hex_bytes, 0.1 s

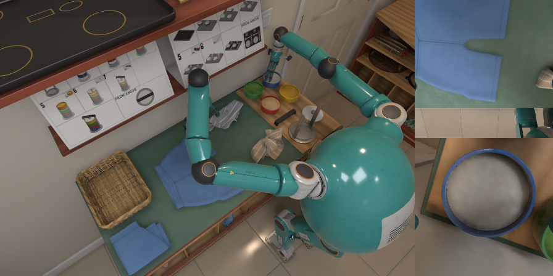R 342 1057 1167, 0 100 -1, -46 -1 -89, 126, tips 0 -72 145, 12 71 146, -12 71 146. L -44 860 656, 1 100 0, 84 0 55, 126, tips 0 75 145, 12 -74 147, -12 -74 147. Base. Camera 1148, -2 83 56, 100 3 0

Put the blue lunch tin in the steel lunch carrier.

80F80C866800800800000800800800800800800800800800800800800800800800000800800800800800800800800800800800800
